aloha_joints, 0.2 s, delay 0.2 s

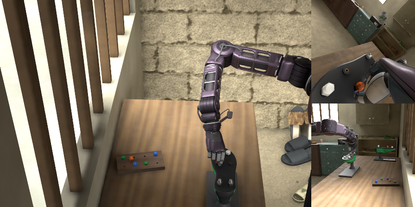R joints 104 57 -117 106 112 -40 -30, 478 -149 168, 0 0 -100, 40 92 0, 12, tips 13 22 104, 12 57 105, 5 36 62, -8 34 55, -18 32 50. Torso joints 672. Base. Camera 1427 904 1451, -44 -68 -59, -83 56 -3
[1.819, 0.989, -2.039, 1.850, 1.960, -0.694, -0.532, 0.15, 0.013, 0.022, 0.104, 0.012, 0.057, 0.105, 0.005, 0.036, 0.062, -0.008, 0.034, 0.055, -0.018, 0.032, 0.050, 0.672, 0.000, 0.000, 0.000]

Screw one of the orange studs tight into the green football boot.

[1.748, 0.967, -1.948, 1.762, 2.098, -0.819, -0.814, 0.08, 0.013, 0.026, 0.104, 0.013, 0.052, 0.105, 0.005, 0.036, 0.063, -0.008, 0.034, 0.055, -0.017, 0.032, 0.050, 0.672, 0.000, 0.000, 0.000]
